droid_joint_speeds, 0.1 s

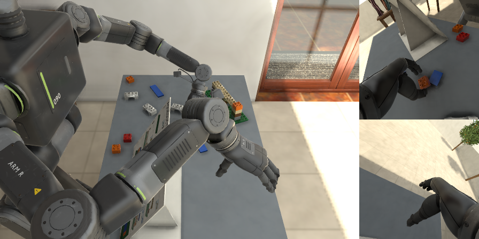R joints 86 37 -80 95 -124 78 -121, 567 -146 1095, 0 0 -100, 100 0 0, 96, tips 15 -12 123, 21 106 124, 4 106 125, -13 107 122, -28 104 102. L joints 37 53 -57 72 105 -75 -85, 364 320 799, -22 0 -98, 1 100 0, 49, tips 15 -15 125, 24 -79 126, 7 -79 125, -10 -41 66, -21 -39 59. Torso joints 383. Base. Camera 478 -599 1688, -11 72 -69, 99 15 0

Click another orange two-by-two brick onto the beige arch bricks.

[0.00, 0.00, 0.00, 0.00, 0.00, 0.00, 0.00, 0.00, 0.000, 0.000, 0.000, 0.000, 0.000, 0.000, 0.000, 0.000, 0.000, 0.000, 0.000, 0.000, 0.000, 0.000, 0.000, -0.05, -0.09, -0.01, -0.15, -0.02, 0.04, -0.11, 0.49, 0.000, 0.000, 0.000, 0.000, 0.000, 0.000, 0.000, 0.000, 0.000, 0.000, 0.000, 0.000, 0.000, 0.000, 0.000, 0.000, 0.000, 0.000, 0.00]
